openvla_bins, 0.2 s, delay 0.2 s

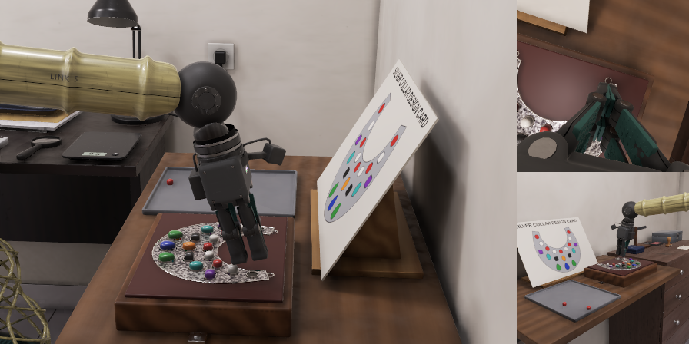R -15 110 988, 25 91 32, -6 35 -94, 0. Base. Camera 1380, 1 -94 -35

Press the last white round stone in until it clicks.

128 132 130 128 128 128 0 128 128 128
